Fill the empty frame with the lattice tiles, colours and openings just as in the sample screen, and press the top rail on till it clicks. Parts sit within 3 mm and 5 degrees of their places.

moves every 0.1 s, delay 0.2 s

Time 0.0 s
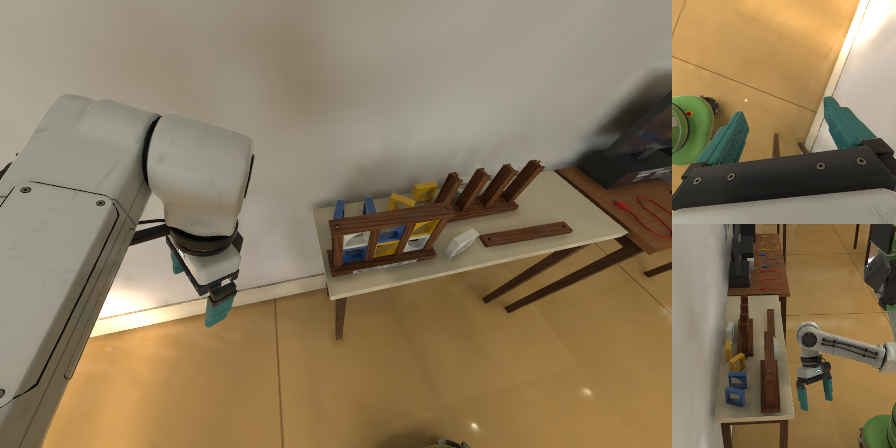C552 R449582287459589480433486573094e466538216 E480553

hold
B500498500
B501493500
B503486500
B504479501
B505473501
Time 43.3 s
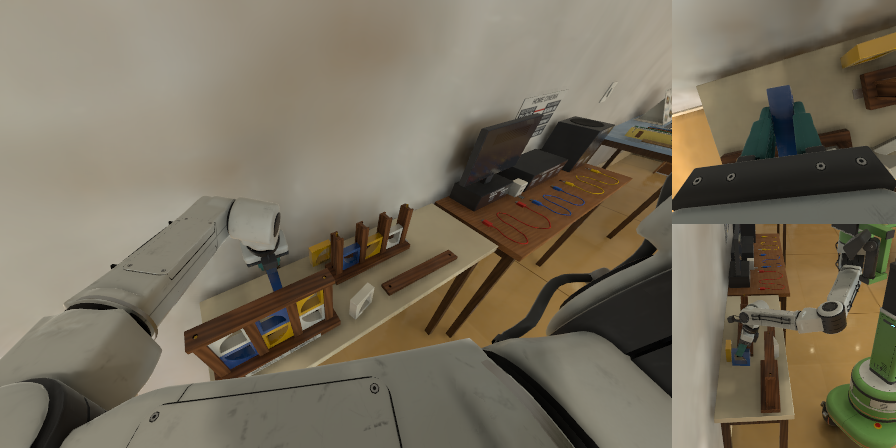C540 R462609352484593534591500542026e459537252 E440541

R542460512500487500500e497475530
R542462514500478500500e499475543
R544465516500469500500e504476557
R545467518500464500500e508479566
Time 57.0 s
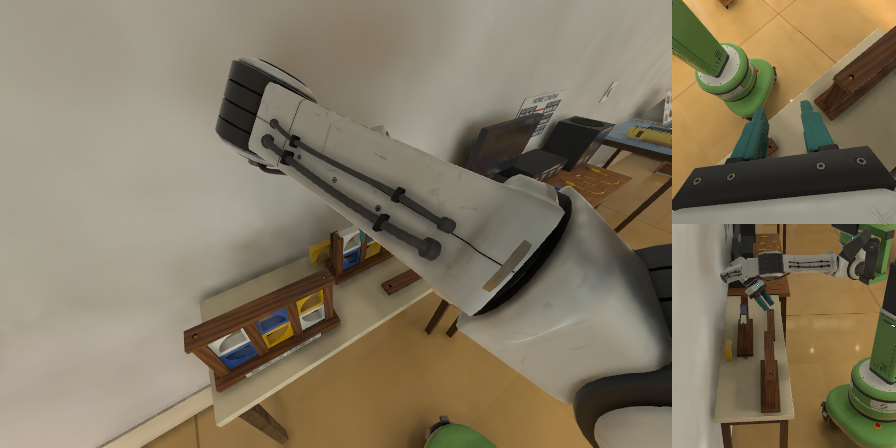C540 R521593344516574434402502479041e479515318 E440541

R466519506499456498500e472521454
R466520514500456499500e478527458
R467521520500457499500e483535461
R468521525501457499500
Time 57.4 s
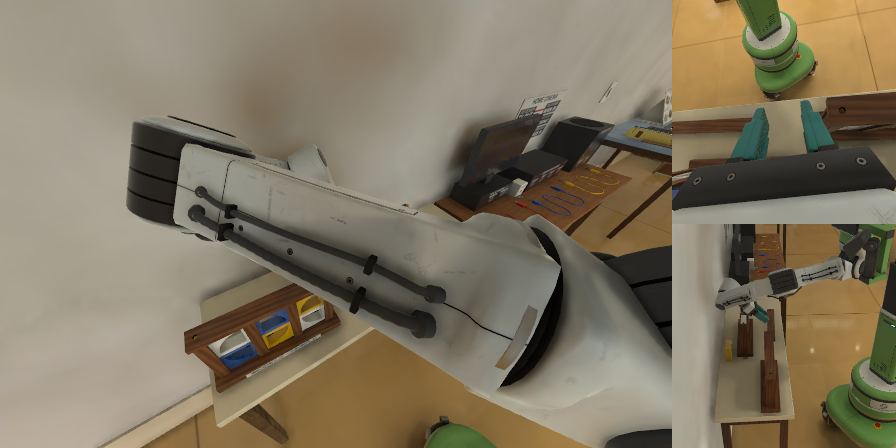C540 R509599347550573453428504430041e467524299 E440541

R469522529501457499500
R471523532501457499500e494535470
R472523536501457499500e497534472
R473525539502457500500e499530477
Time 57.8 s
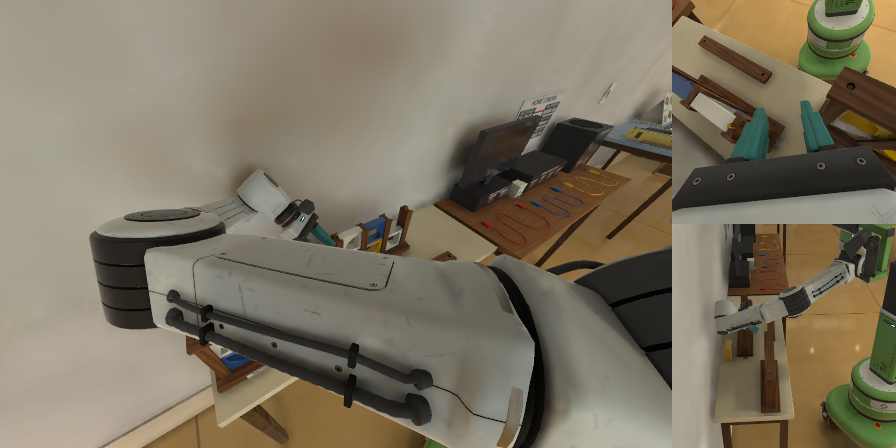C540 R495610359569571491482505402041e463540286 E440541

R475526542502458500500e502526483
R482531542502465500500e505526497
R489532539501474500500e509525507
R499526530501485501500
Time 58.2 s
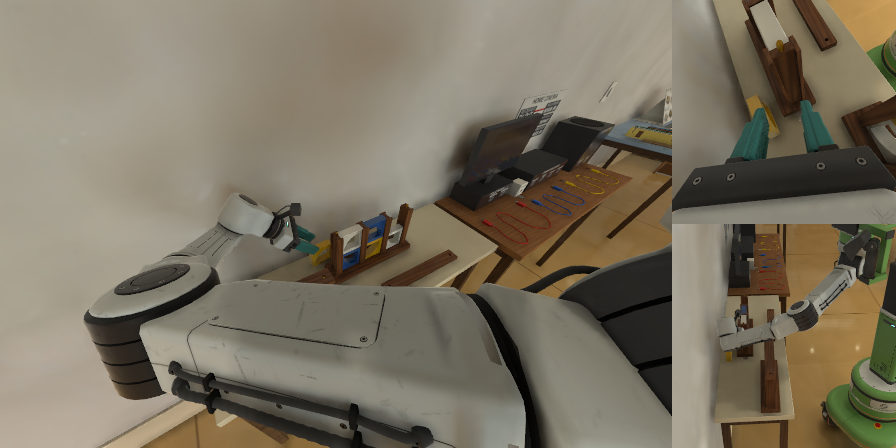C540 R485620375564570531539506408041e463550280 E440541

R504518519501493501500
R505509510
R503504503
hold
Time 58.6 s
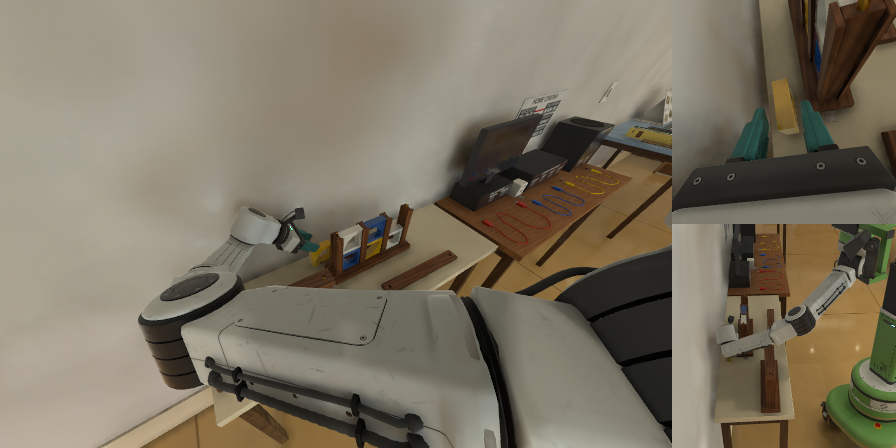C540 R485629384558570540551506414041e467557284 E440541

hold
hold
R500499500
R501500501
R503505504500499500500
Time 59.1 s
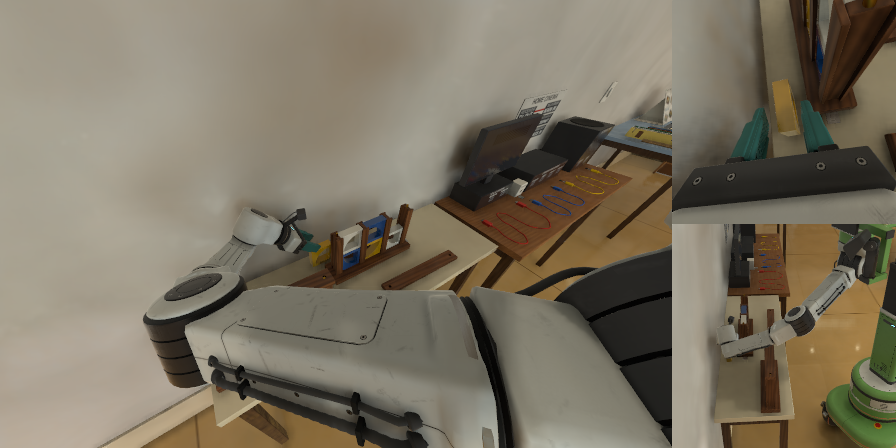C540 R485629384558570541551507414041e467557284 E440541

R507511507
R511516509
R513517510
R512515509
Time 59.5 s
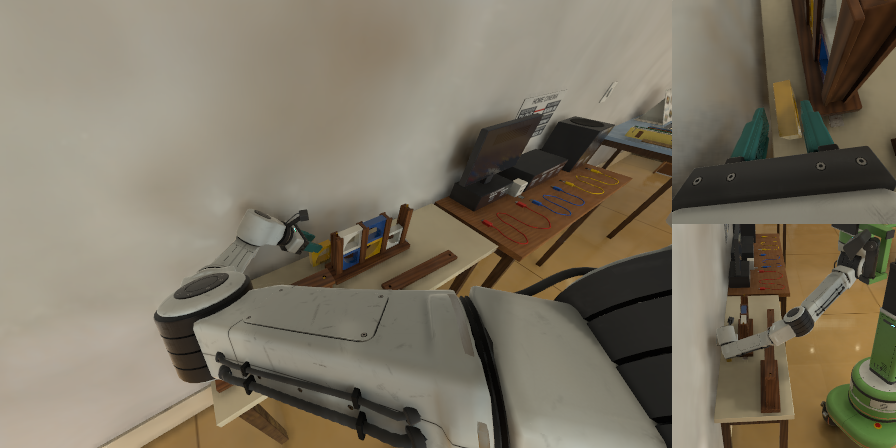C540 R488633386558570541552507415041e468560286 E440541

R510511507
R505506503
hold
hold
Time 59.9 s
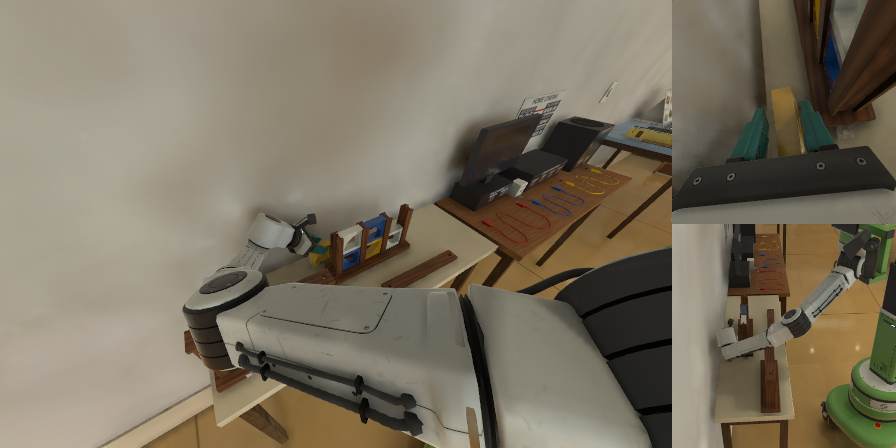C540 R492638389558570541552507415041e471564290 E440541

R501500500500500500460
hold
hold
hold
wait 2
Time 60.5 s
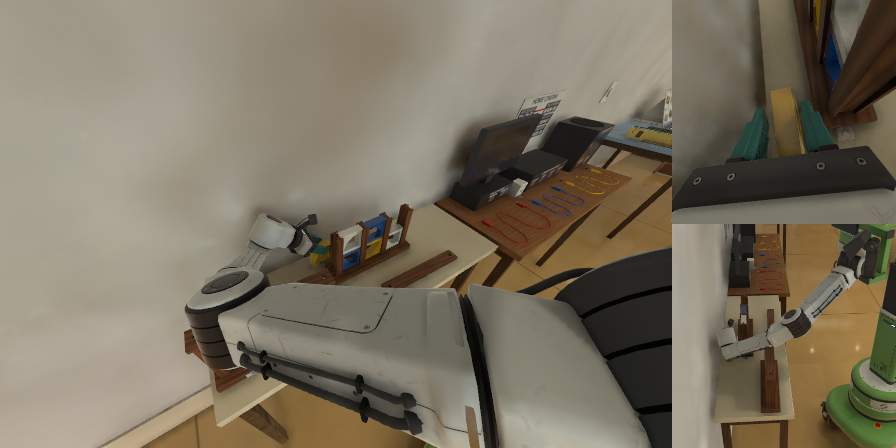C540 R492638389558570541552507415033e471564290 E440541

hold
R500500501
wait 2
R500492500
R501483499
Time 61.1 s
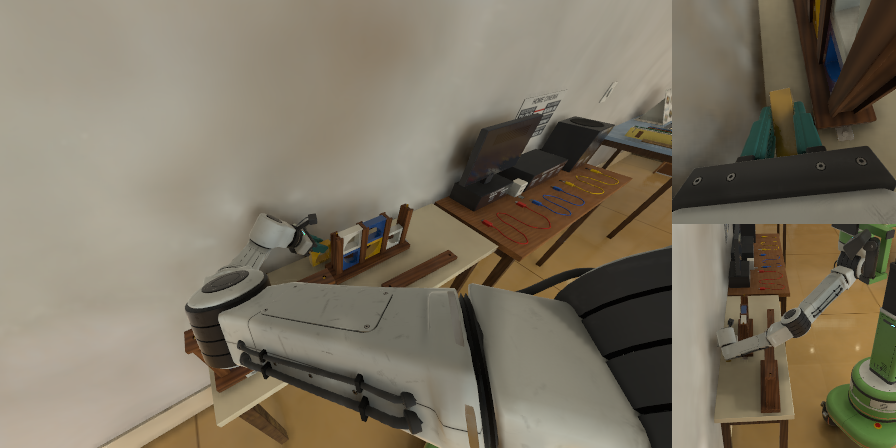C540 R492638389558571541552506415026e471564290 E440541

R501469498
R501458497
R501448497
R503442497500500500500e485460490
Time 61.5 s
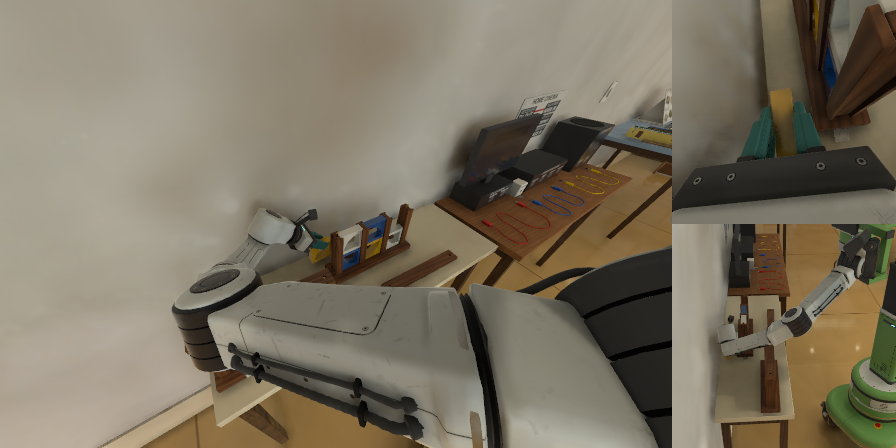C540 R492629389558571541552507415026e467557286 E440541

R504439497
R508439497
R518443501e494464496
R530449505499501499500e497464506
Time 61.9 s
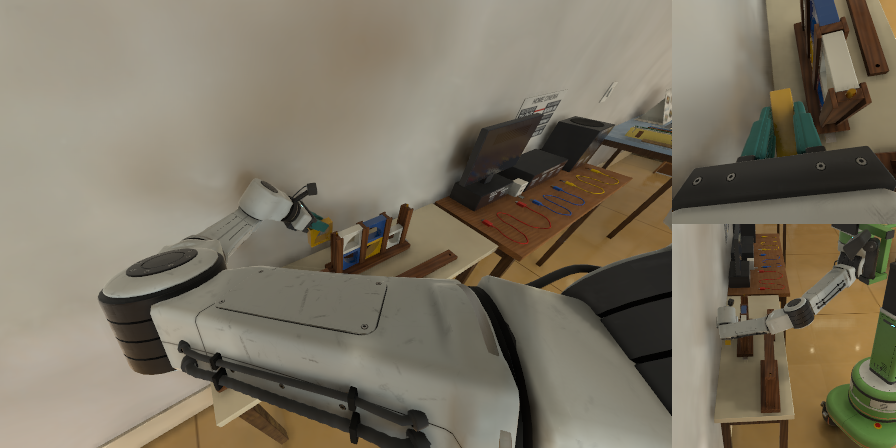C540 R493605387557571541553507415026e462541282 E440541

R541458509e500468514
R548466512499501499500e503473518
R553473514499501499500
R556482514498501499500
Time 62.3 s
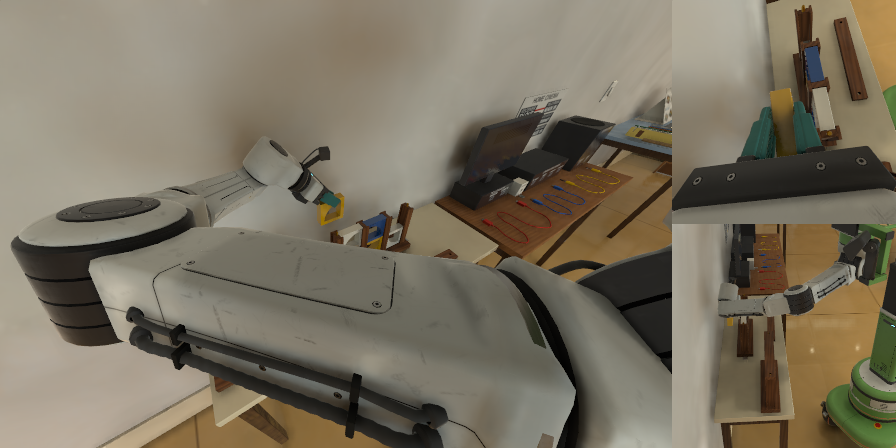C540 R507585390558571540552506415026e462526287 E440541

R557488515498500499500
R558494516498500499500
R558501516499501498500e517492536
R556507515499501498500
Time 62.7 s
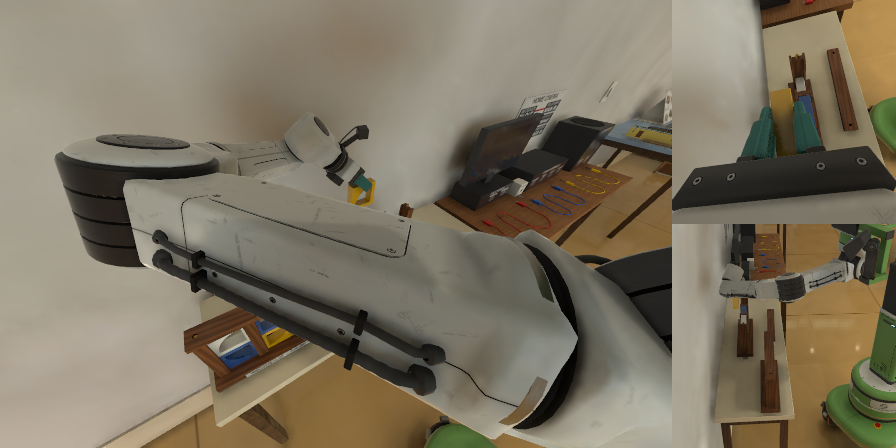C540 R533578397559571537551502414026e467520300 E440541

R548513513
R539517510499500500500
R524516507
R513514504
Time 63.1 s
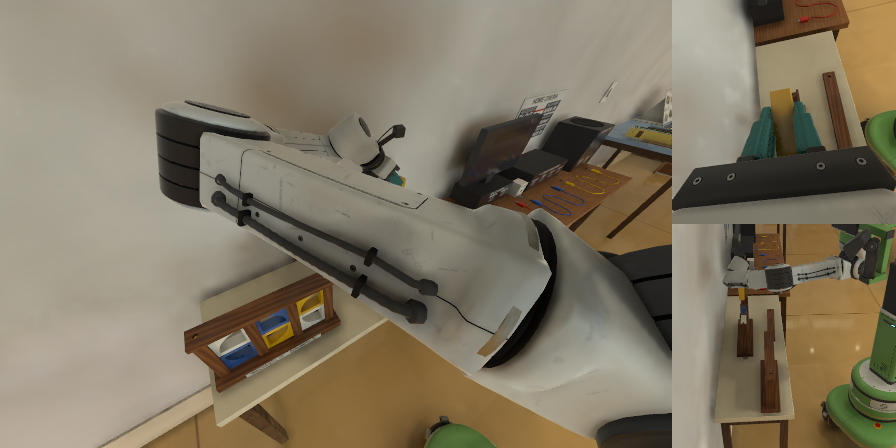C540 R552583402561571536550500414026e475521314 E440541

R504508501
hold
hold
R500499500
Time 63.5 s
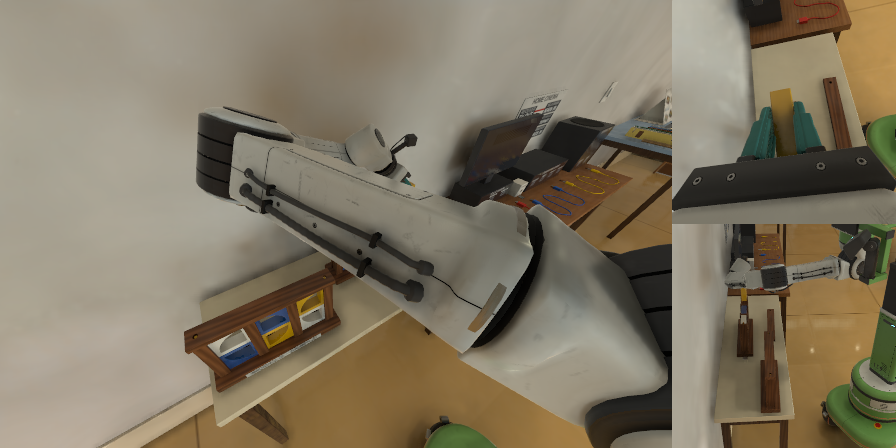C540 R557588403561571536550500414026e477523316 E440541

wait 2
R500500500
R500501500501500501500
R499503500502500501500
R499504500503500501500
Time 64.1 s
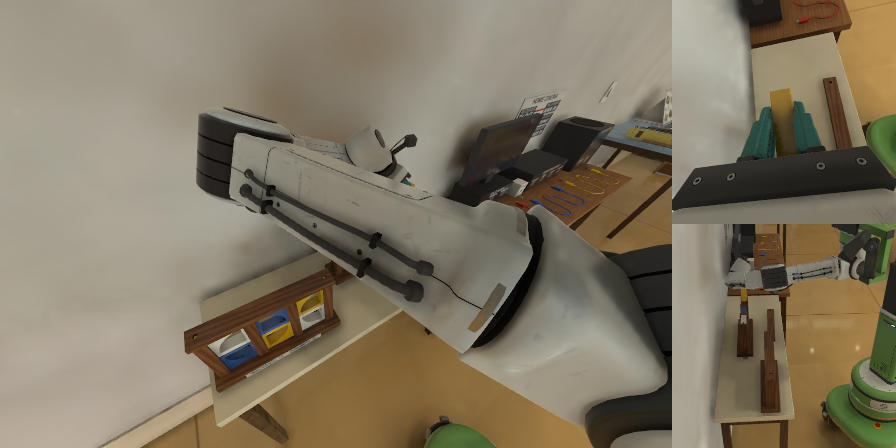C540 R557588403561571536550501414026e477523316 E440541

R499505500
R500504500
R500504500
R500504500
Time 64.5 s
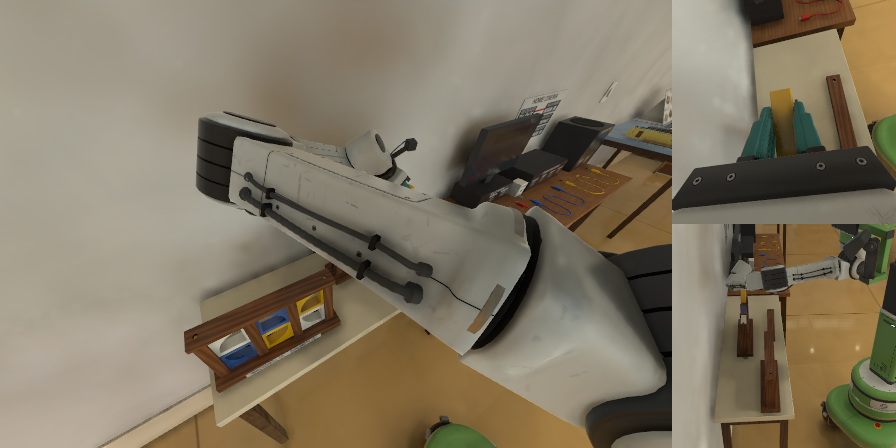C540 R557590403560571538550503414026e477524316 E440541

R500504499
R500504499
R500504500
R500505500
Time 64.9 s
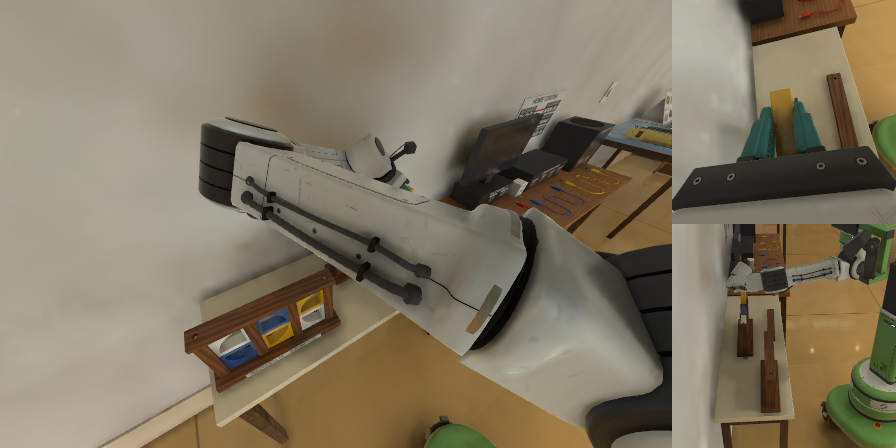C540 R557592403560571538550503414026e477526316 E440541

R500506501
hold
hold
hold
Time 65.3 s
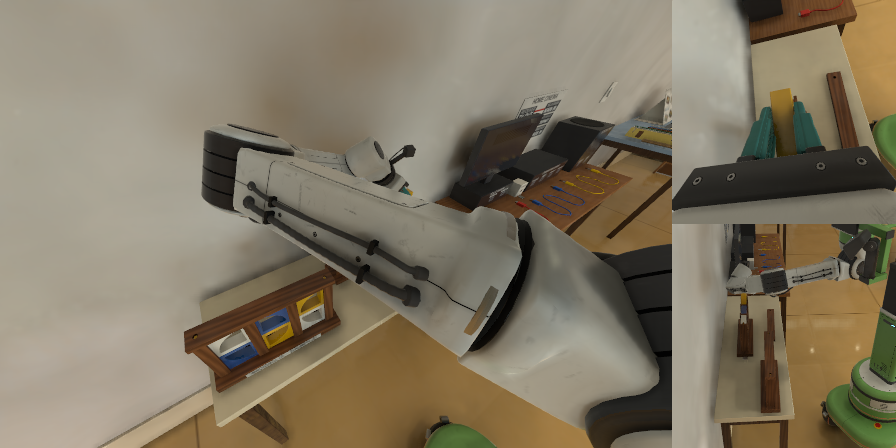C540 R557594403560571537550503414026e477527316 E440541

R500506500
R500514500
R500524501e502516502
R500530501e503520502
R500529501e504519503
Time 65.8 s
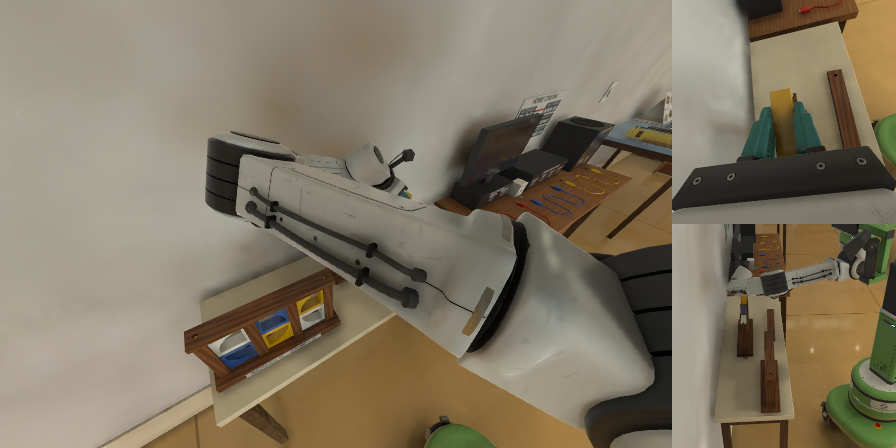C540 R557599403560571537550503414026e477531317 E440541

R500524500e503517501
R500517500e502511501
R500512500501500501512e502509501
R500506501e502504502
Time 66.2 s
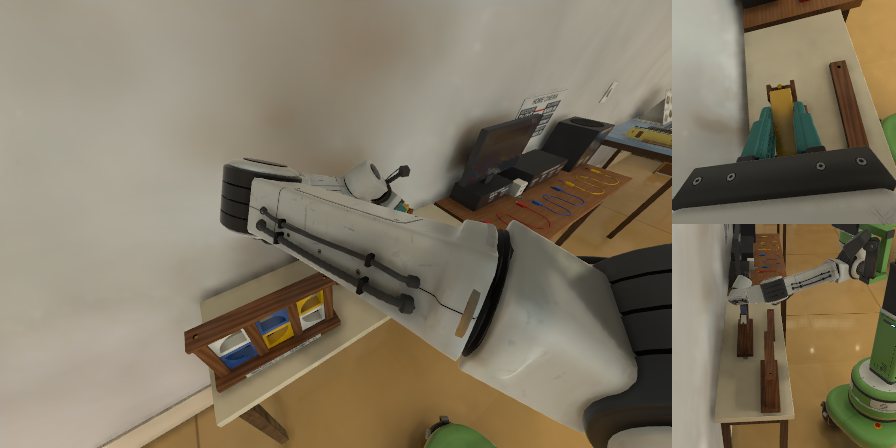C540 R557610403560571537550503414026e478538317 E440541

R500503501
hold
hold
hold
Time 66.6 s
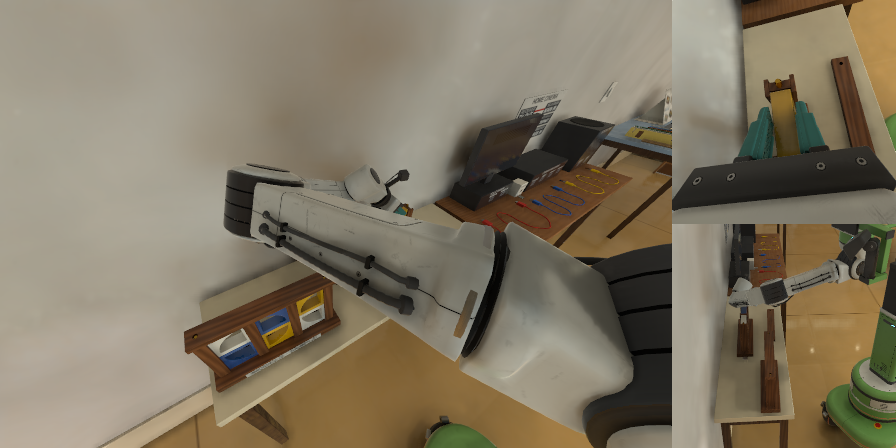C540 R557611404560571537550503414038e479539317 E440541

hold
hold
R495493496
R488485492
R479475486
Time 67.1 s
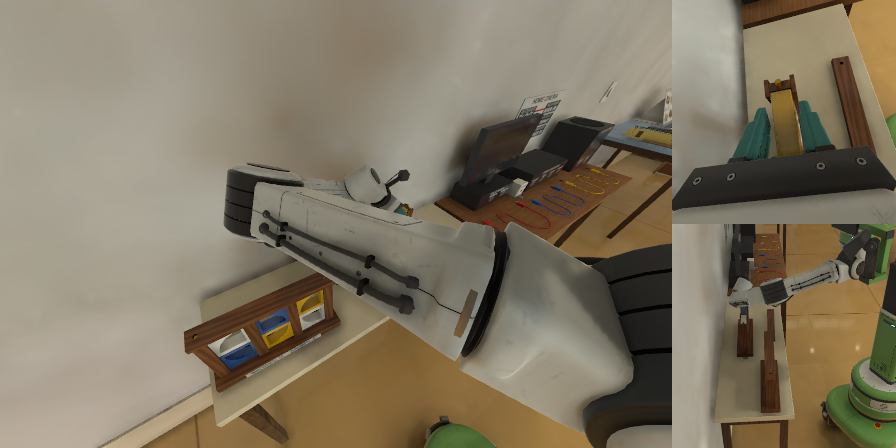C540 R555610402560571538550504414038e478539317 E440541

R477469481500500500506
R488466472
R505470465499500500517
R527488465e500469498
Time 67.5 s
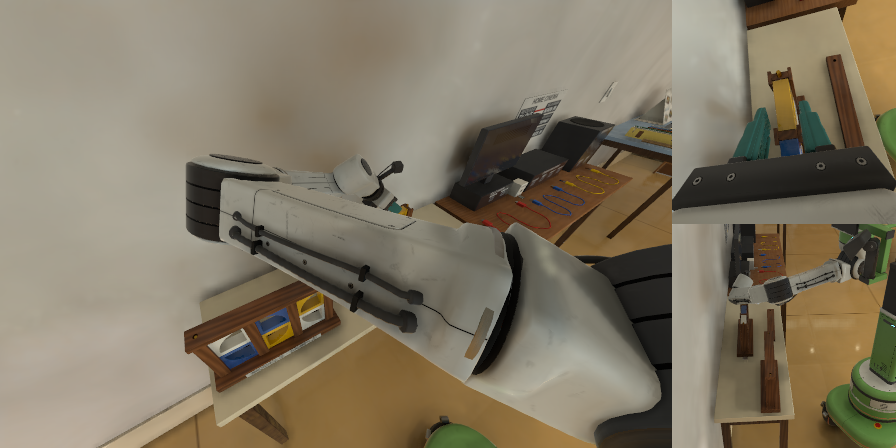C540 R549599395559571538551504414038e471530307 E440541

R542509470498501500520e511477517
R548526476498502500500e520489531
R545534481498502500500
R541542484
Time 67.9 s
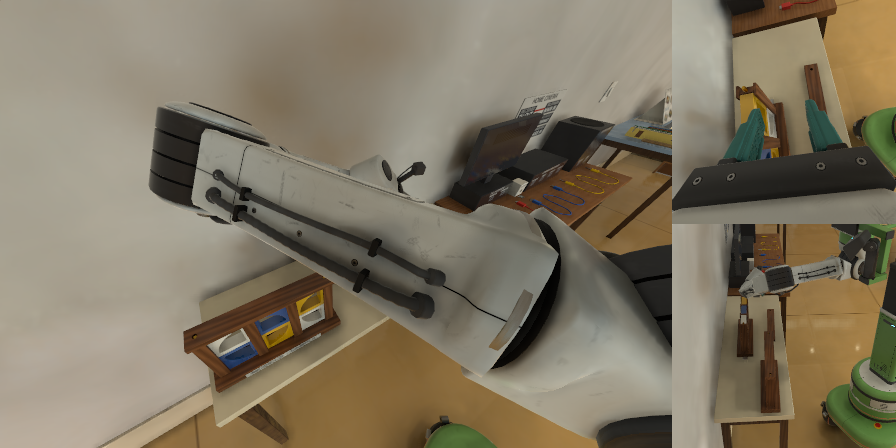C540 R563600382560572536550502413058e474519312 E440541

R536546487498501501500
R527549490
R518547494
R509538497
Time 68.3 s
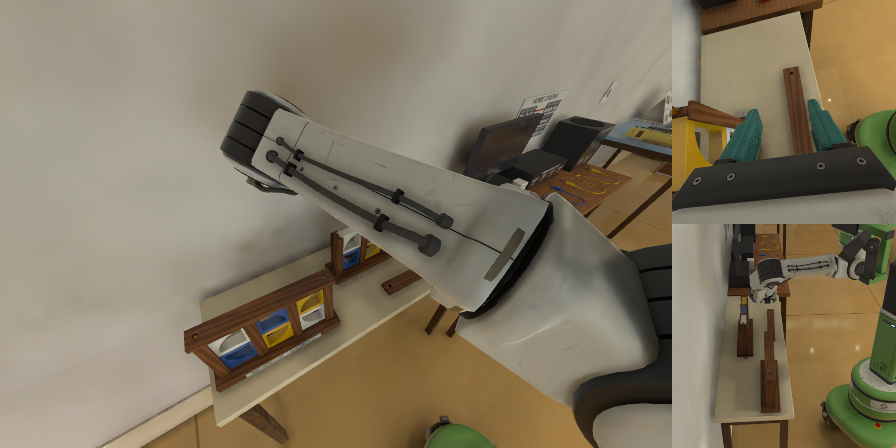C540 R578619377560573533548500412058e486524327 E440541

R504525499
R501512500
R500504499499501500500
hold
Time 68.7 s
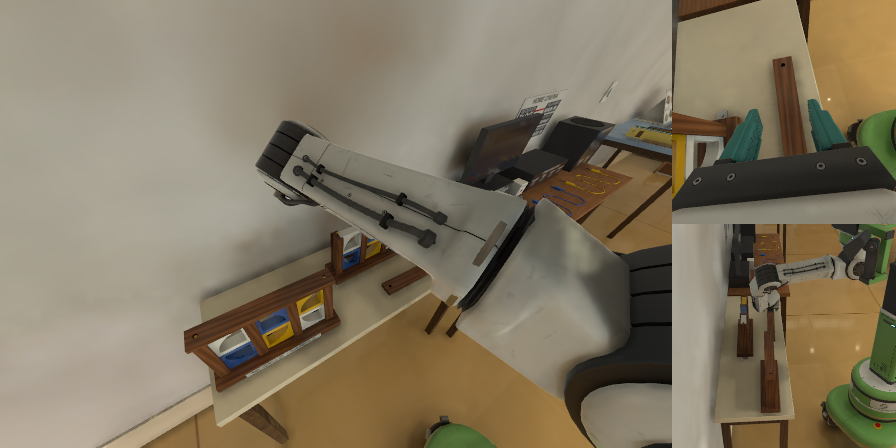C540 R581631376560573533548500412058e490532330 E440541

R499500500500500500500
hold
hold
R500506500
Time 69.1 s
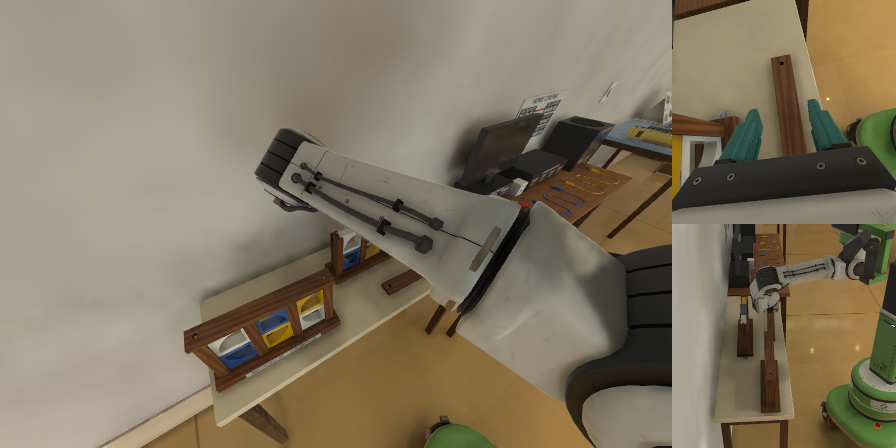C540 R580631376560573533548500412058e489534329 E440541

R501514500
R501524500
R501531500
R500534500
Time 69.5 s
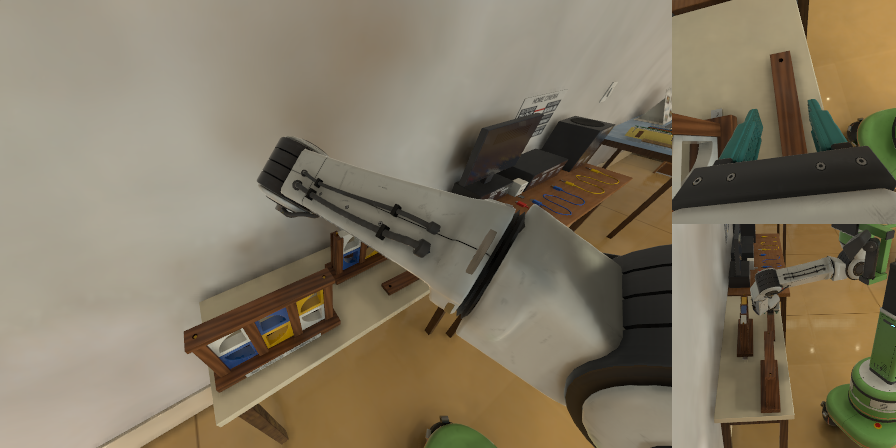C540 R581638376560573532548500412058e489539329 E440541

R500532500
R500526500
R500518499
R500509500
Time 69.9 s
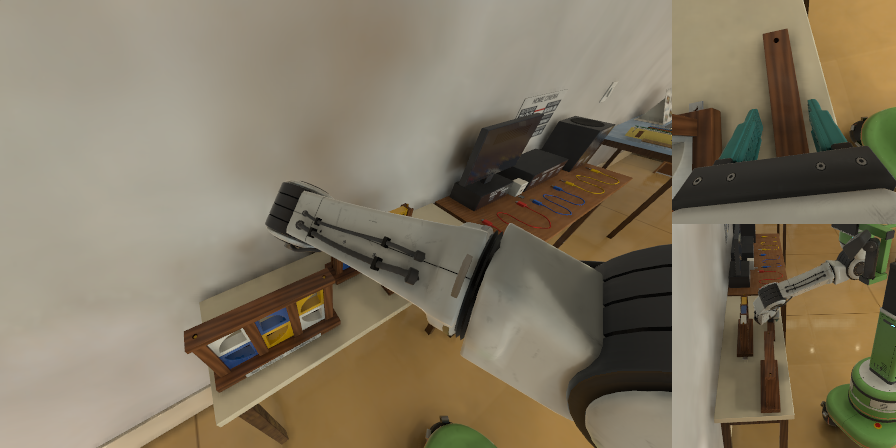C540 R581650376560573532548500412058e490555324 E440541

hold
hold
R500499500500500500460
R500500500500500500460
R500500500500500500460
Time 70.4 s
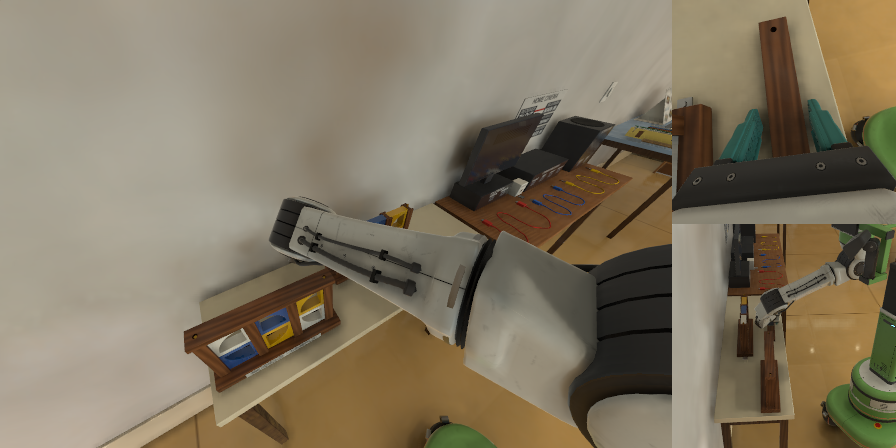C540 R581652376560573533548500412058e490558323 E440541

hold
R500500500500500500460
R500500500500500500460
R500500500500500500490
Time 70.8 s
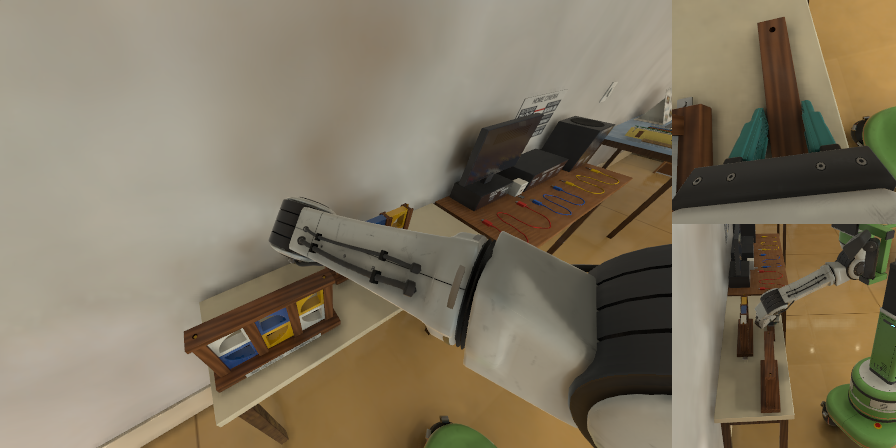C540 R581652376560573533548500412042e490558323 E440541

R500500500500500500490
R500500500500500500490
hold
hold
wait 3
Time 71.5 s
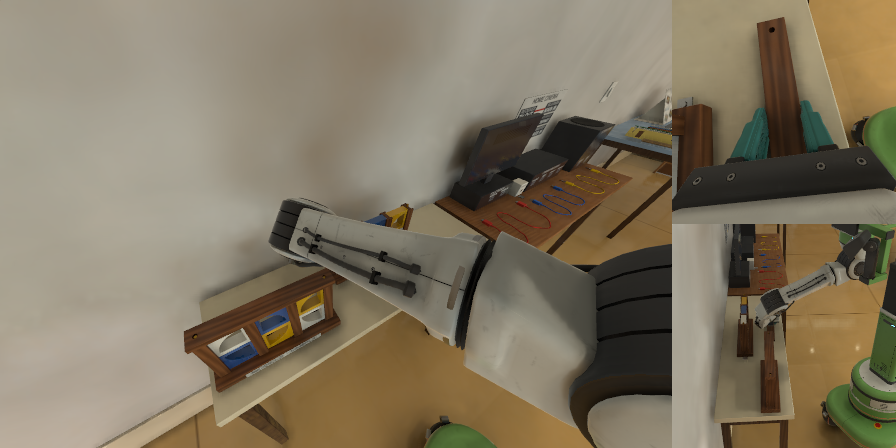C540 R581652376560573533548500412041e490558323 E440541

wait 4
R500492500
R500483500
R499469500
R498458499
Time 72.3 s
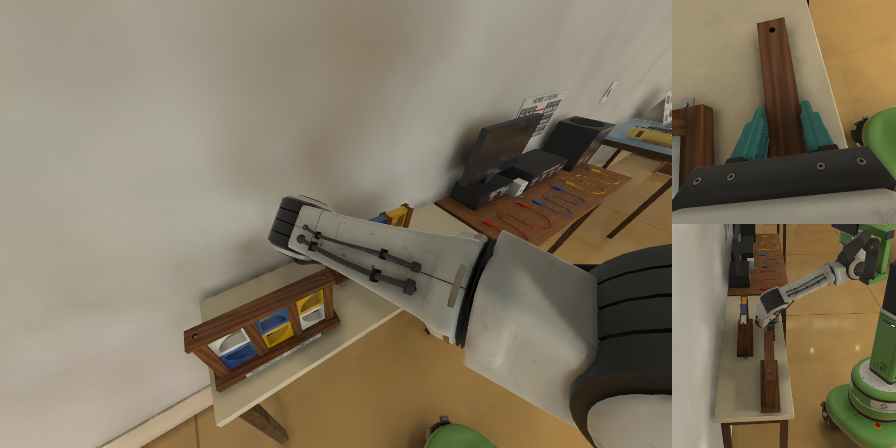C540 R581647376560573533548500412041e490554325 E440541

R495448498
R492443498
R487441498
R482442499
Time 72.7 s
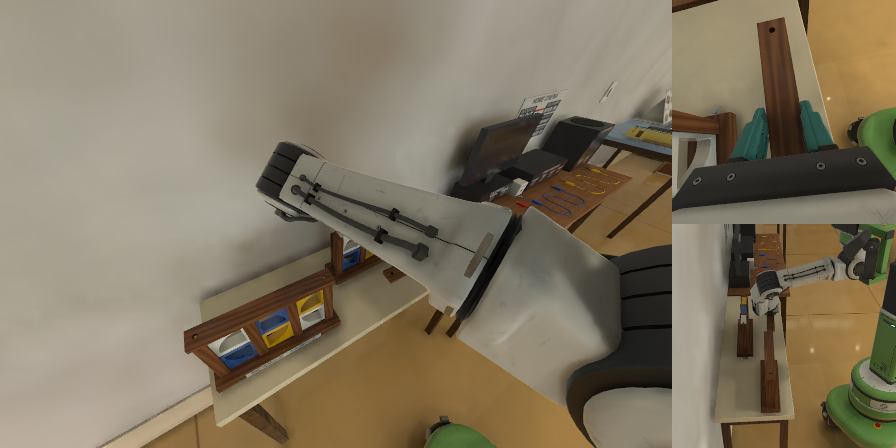C540 R578626376560573533548500412041e487532328 E440541

R474445502
R467450506500499500500e470481461
R460458512e472493460
R455466517e474504461
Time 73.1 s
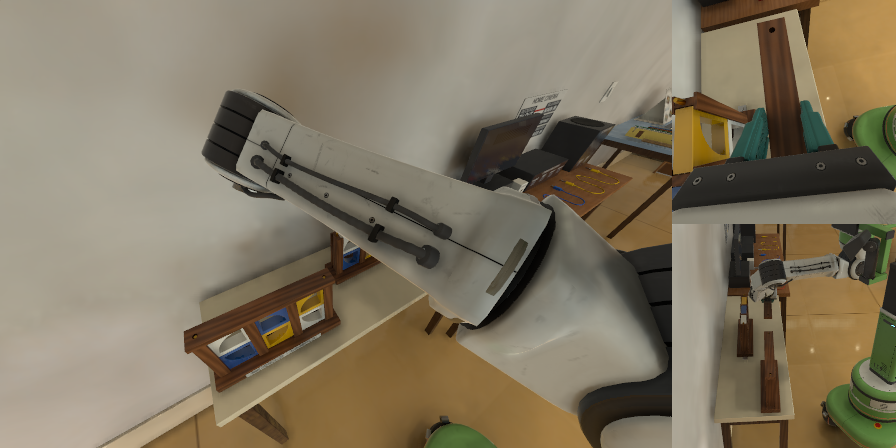C540 R568606376559573533548500412041e477519316 E440541

R450478522500499499500e480517467
R449489526e485520478
R456502526
R465509523501499500500
